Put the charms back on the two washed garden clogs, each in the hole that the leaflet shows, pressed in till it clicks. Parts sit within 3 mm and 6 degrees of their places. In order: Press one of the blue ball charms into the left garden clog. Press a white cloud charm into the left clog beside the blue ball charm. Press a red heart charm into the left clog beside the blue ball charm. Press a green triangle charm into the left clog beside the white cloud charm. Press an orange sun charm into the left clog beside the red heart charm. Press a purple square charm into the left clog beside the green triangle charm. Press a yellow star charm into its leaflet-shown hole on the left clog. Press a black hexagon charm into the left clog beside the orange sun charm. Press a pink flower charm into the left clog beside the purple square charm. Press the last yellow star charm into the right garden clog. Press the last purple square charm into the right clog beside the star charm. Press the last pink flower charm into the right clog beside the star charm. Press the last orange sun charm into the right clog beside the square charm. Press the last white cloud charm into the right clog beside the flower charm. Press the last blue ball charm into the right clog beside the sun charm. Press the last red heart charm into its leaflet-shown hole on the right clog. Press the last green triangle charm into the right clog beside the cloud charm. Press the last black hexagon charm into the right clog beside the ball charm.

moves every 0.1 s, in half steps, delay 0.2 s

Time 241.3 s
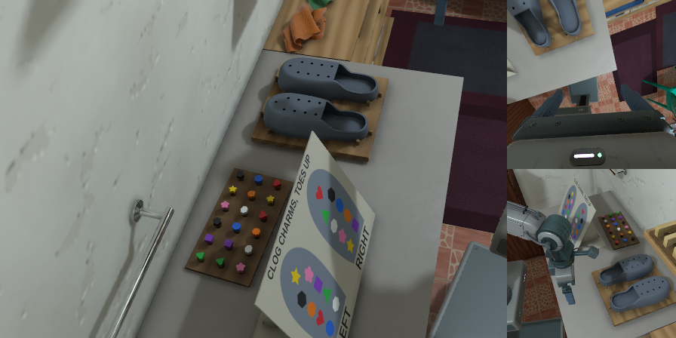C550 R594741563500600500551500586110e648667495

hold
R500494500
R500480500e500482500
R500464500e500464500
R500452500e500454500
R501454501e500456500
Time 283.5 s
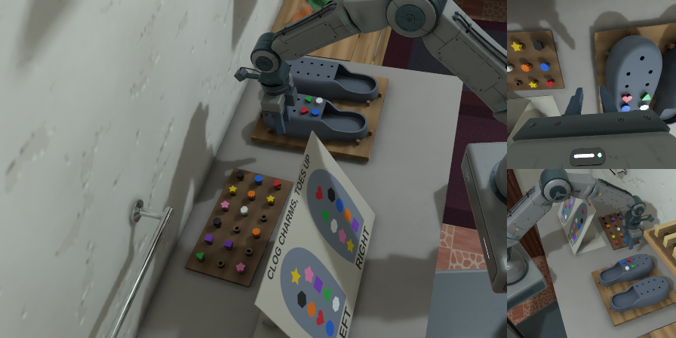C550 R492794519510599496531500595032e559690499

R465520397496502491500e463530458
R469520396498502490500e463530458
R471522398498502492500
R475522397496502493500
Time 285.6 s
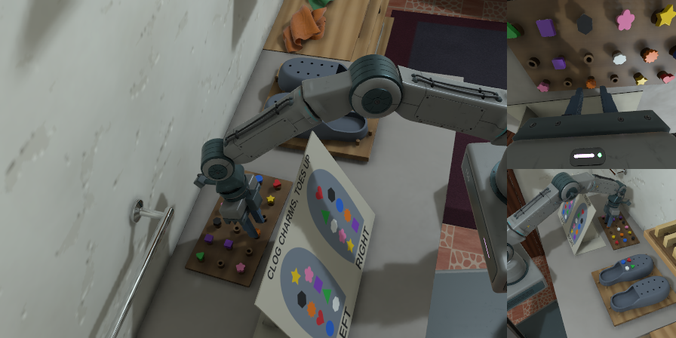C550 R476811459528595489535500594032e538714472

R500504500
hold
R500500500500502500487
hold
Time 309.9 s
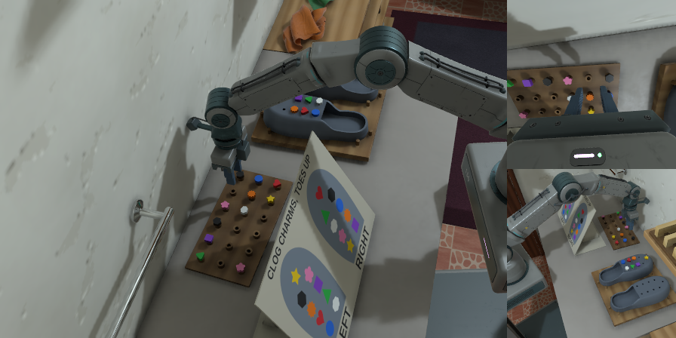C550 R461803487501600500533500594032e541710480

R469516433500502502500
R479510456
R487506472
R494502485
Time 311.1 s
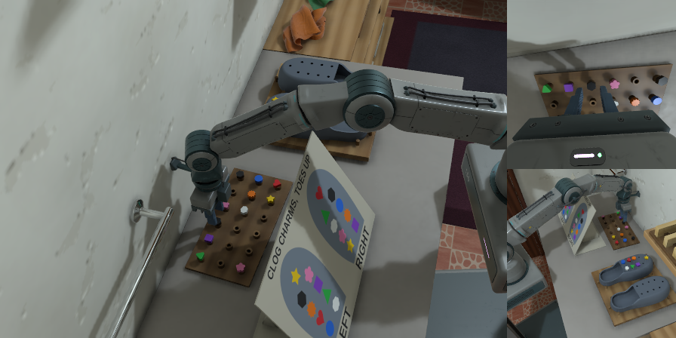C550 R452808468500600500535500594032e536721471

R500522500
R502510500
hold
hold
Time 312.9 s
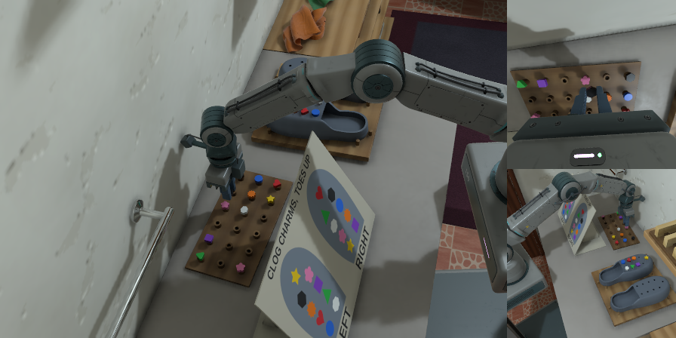C550 R463803486500600500534500594018e544705483

R553474592500498500500
R553474592500498500500
R551476593500498500500
R551476593
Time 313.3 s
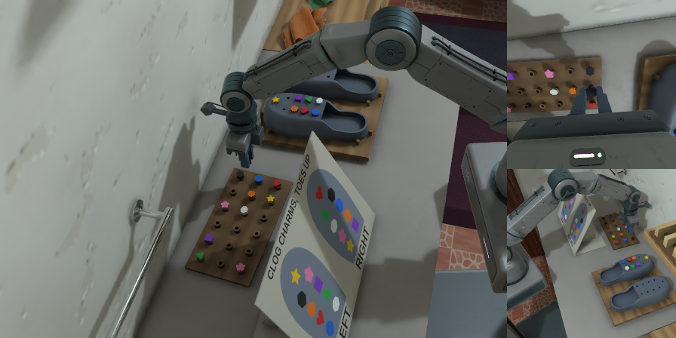C550 R474797506500600500532500595018e552696493

R553476592500498498500
R553478592
R551480591500498500500
R544482578502498500500e532488540
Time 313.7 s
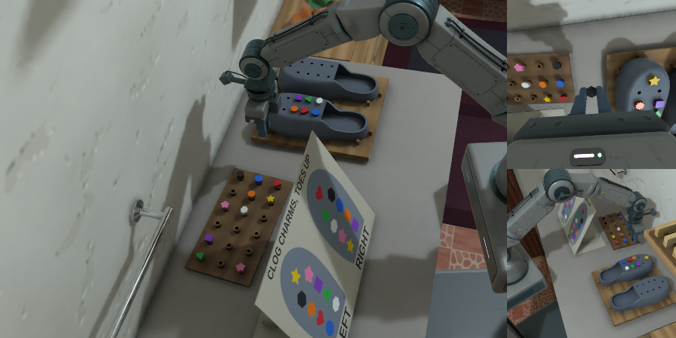C550 R485793525500600500531500595018e560691502

R535486561
R524492541500498500500
R514498525500498500500
R507500513
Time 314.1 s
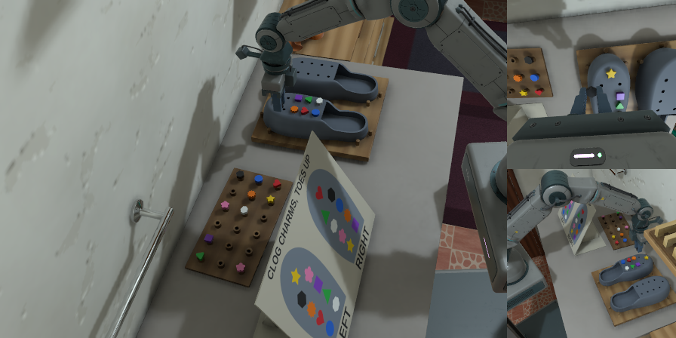C550 R493789541500600500530500595018e565689509

hold
hold
hold
R500518498
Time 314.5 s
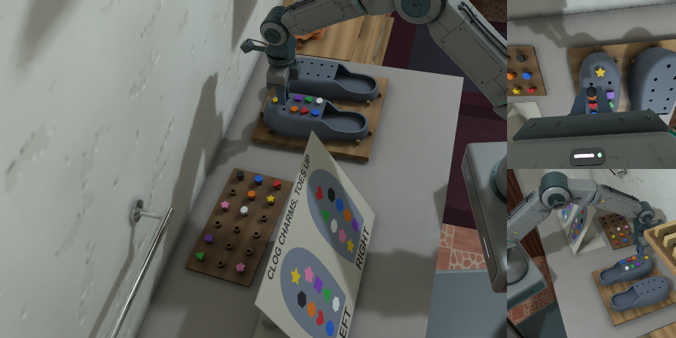C550 R495789543500600500529500596018e566689510

R498536499500500500491
R498538500500500500491
R500530500500500500491
R502528500
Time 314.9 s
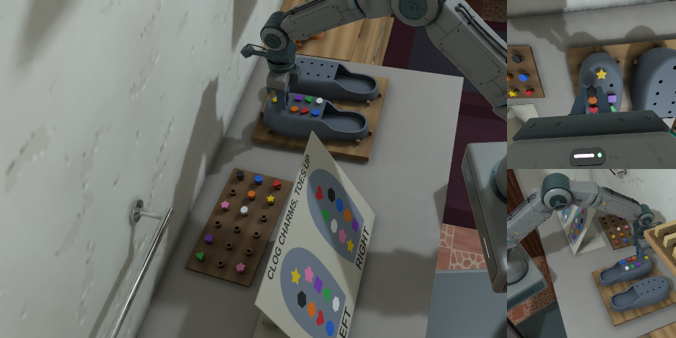C550 R494795543500600500529500596018e564691510

R500534500
R498532500
R498536500
hold
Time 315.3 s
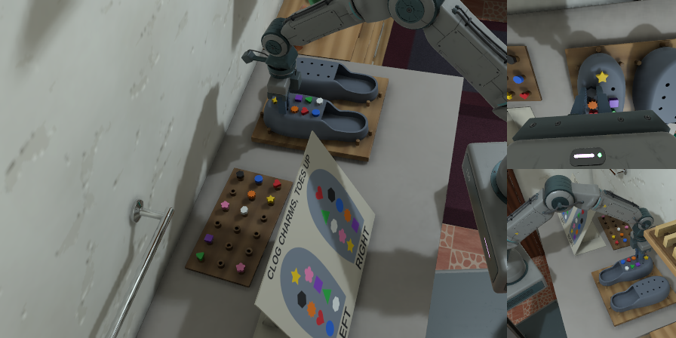C550 R495797543500600500529500596018e563693511

R498532500
R498514500
R500496500
R500492500
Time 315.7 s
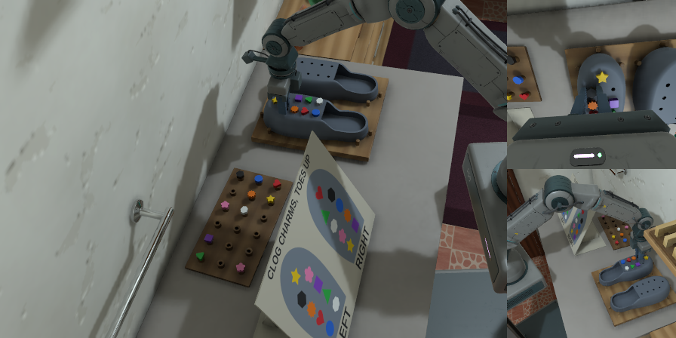C550 R495797543500600500529500596018e563693511

R500492500
hold
hold
hold
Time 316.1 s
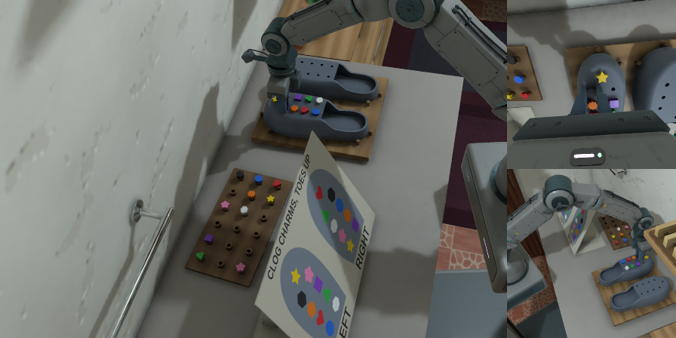C550 R495797543500600500529500596018e564692511

hold
R500502500500502500500
R500504502500502500514
R500504502
hold
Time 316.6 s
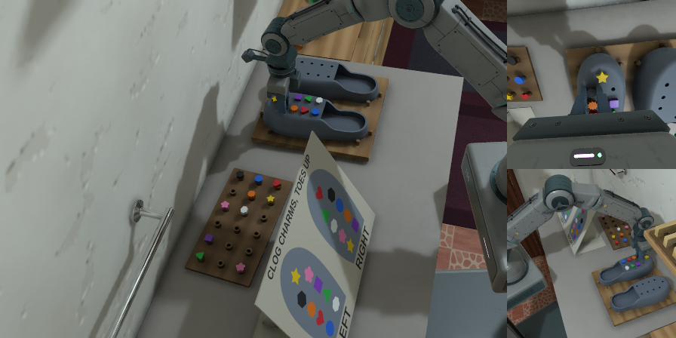C550 R494797543500600500530500595031e564692511

hold
R502498500
R502484500
R498468492
R489470462499502496500
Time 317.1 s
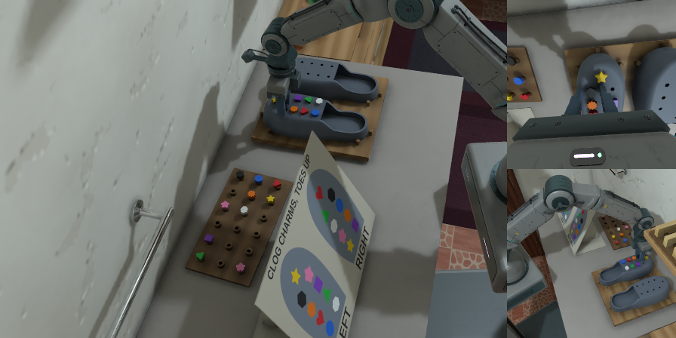C550 R495797543500600500530500595032e564692511

R480482425499502494500
R472496402498502492500
R471502396497502495500
R471508396497500495500
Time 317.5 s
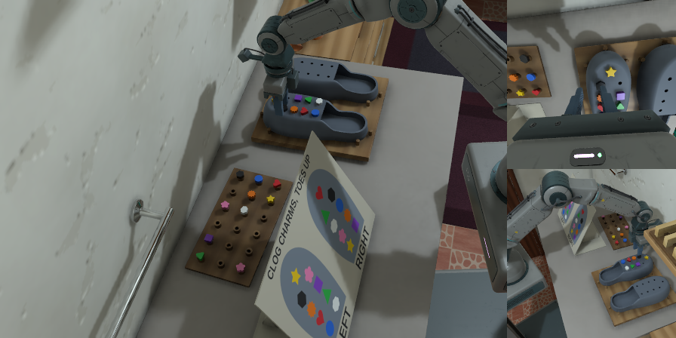C550 R492792533502600499531500595032e562689504

R468510395496500493500
R468514395498502492500
R466516395499502494500
R469518396497502495500
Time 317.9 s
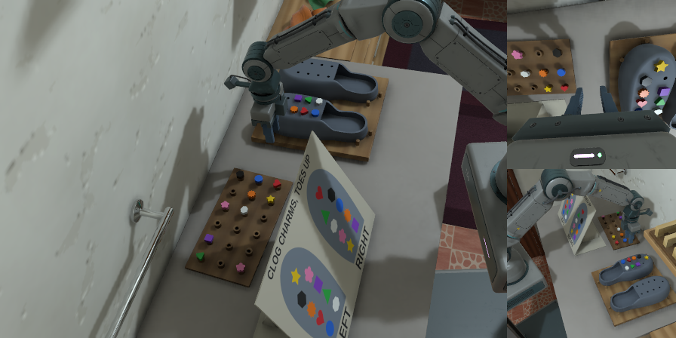C550 R485793511507600497532500595032e555691494

R469516396497502495500
R471518396496500493500
R469518396498500492500
R471520396499502494500
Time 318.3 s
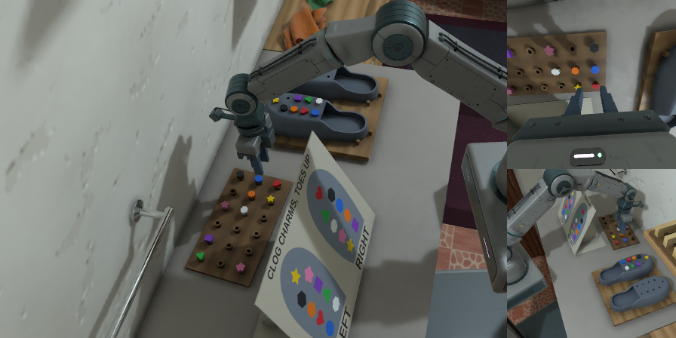C550 R479797489512599496533500594032e549697484

R473522396497502495500
R477520395497500495500
R477520395497500495500
R478520392499502494500
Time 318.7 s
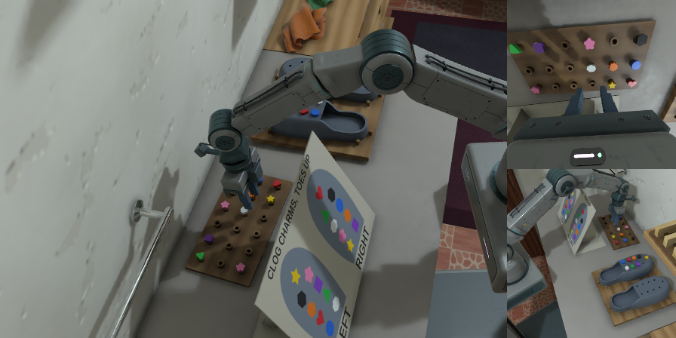C550 R473801467517598494534500594032e542706473

R481520396498502492500
R487516411496502493500
R491512430497500495500
R496508451
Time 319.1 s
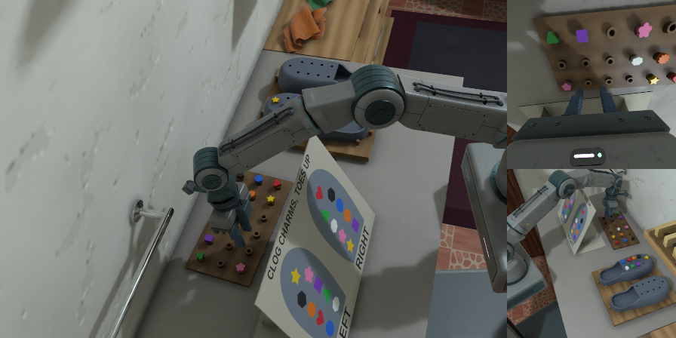C550 R469805445522597493535500594032e537717461

R498504467
R499502486
hold
hold
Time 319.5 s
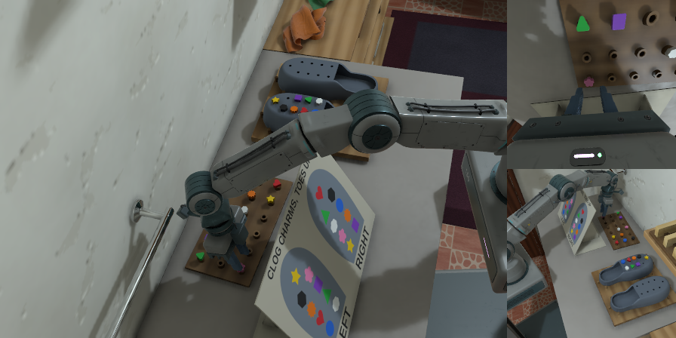C550 R468807435523597492535500594032e536722457

hold
R498518500500502500500
R498534500
R500536500
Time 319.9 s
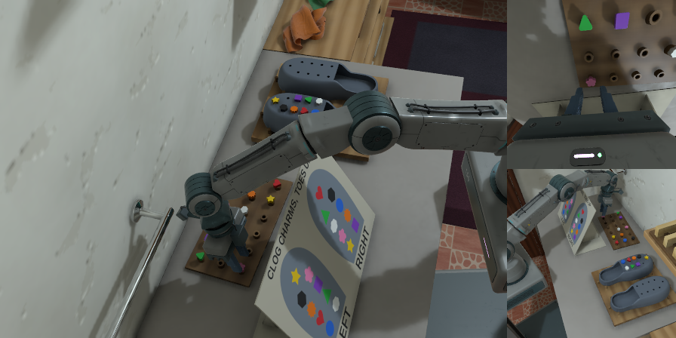C550 R468808435523597491535500594032e536722457

R500522500
hold
hold
R500500500500500500486
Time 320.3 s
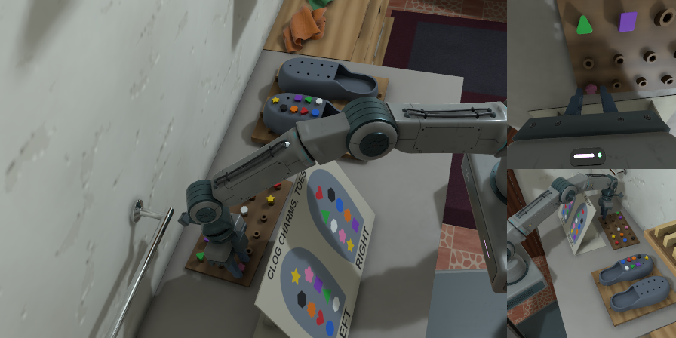C550 R468813435523597491535500594032e535726457

hold
R500500500500500500496
hold
R502496500
R502478500
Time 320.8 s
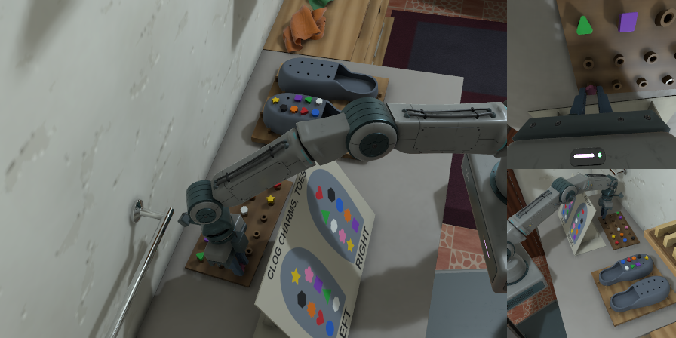C550 R467813435523597491535500594020e535726457

R501458506
R509458539
R520472573500498500500e513448552
R527480596e516446564
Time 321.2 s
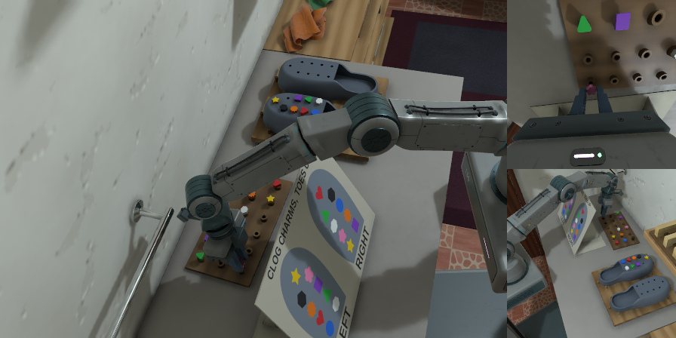C550 R468807438523597492535500594020e537720459

R527480605
R527478604500498500500
R529478604
R529480604
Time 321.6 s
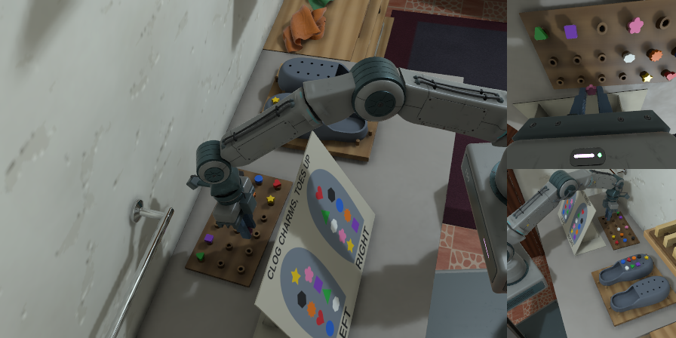C550 R474803459523597491534500594020e541709472

R527480604
R527480604500498498500
R527480604
R529480604502498500500
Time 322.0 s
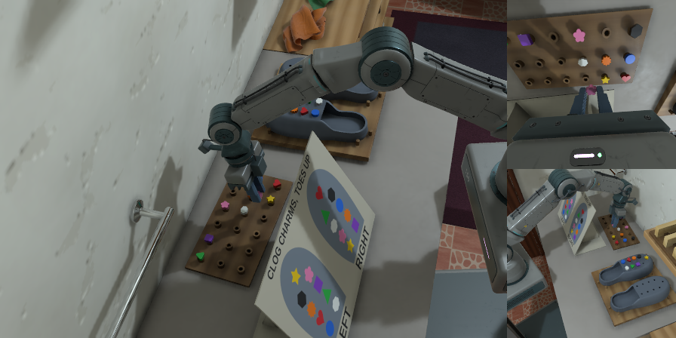C550 R479799481523597491533501594020e546702483

R527480603
R527482603500498500500
R527482604
R527482604500498500500
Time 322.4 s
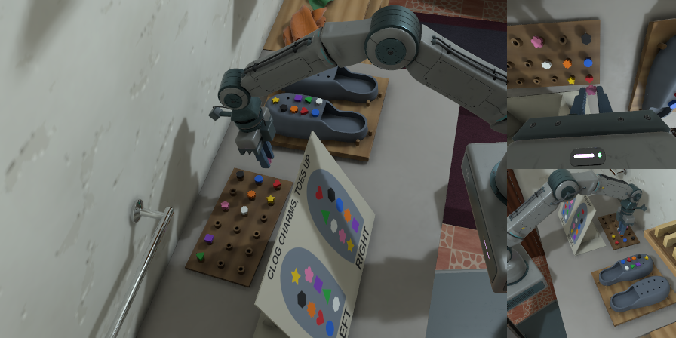C550 R485795503523597492532500595020e550699493

R529482604
R527484604502498500500
R527486604
R527488603500498500500
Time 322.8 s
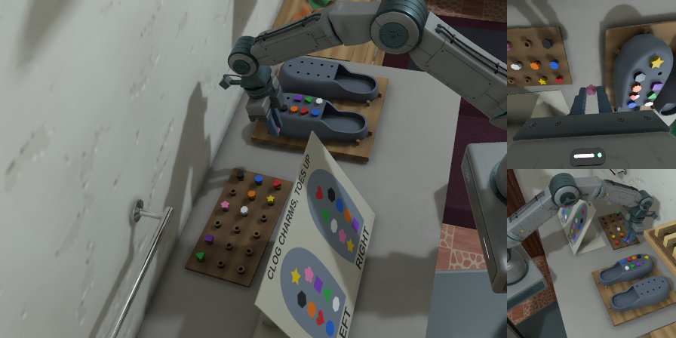C550 R491791525523597492531500595020e554698502

R526488601
R524492589500498500500
R519496571
R514500548
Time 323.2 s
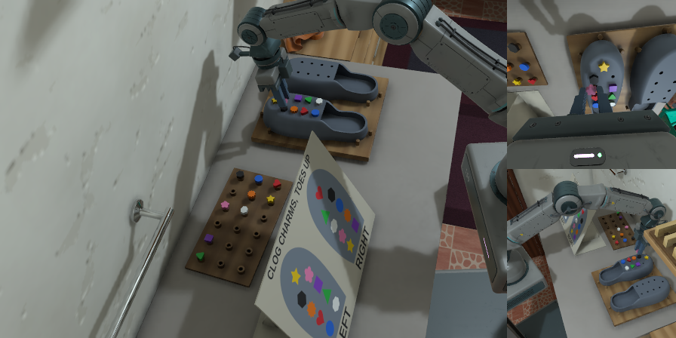C550 R497788546523597492530500595020e557702512

R507500529
R503502514
hold
hold
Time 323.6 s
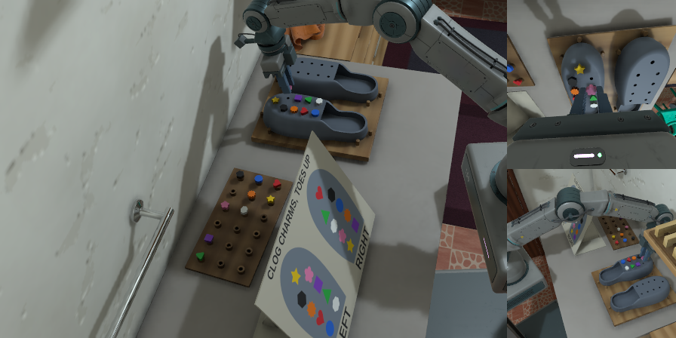C550 R499789553524597493529500596020e558704515

hold
R498518499
R498534499500500500490
R498538499
R500530498
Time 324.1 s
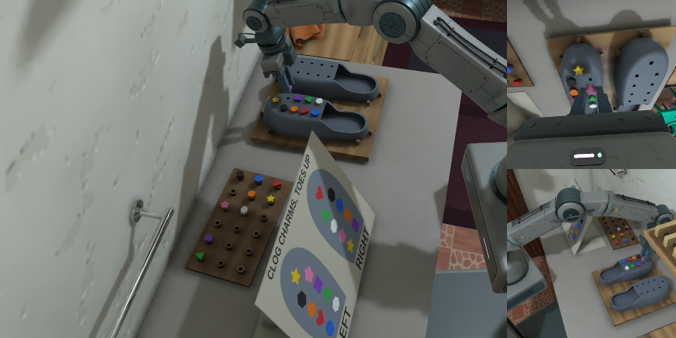C550 R498791553524597493529500596020e557706515

R500528500
R498530500
R498534500
R500538500
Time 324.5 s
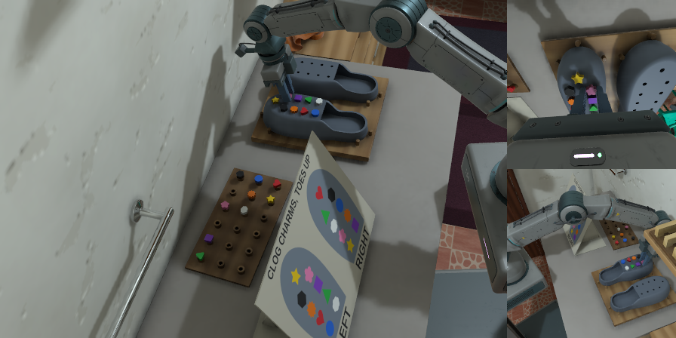C550 R498796553524597493529500596019e556708516

R500538500
R500534500
R500514500
R500496500
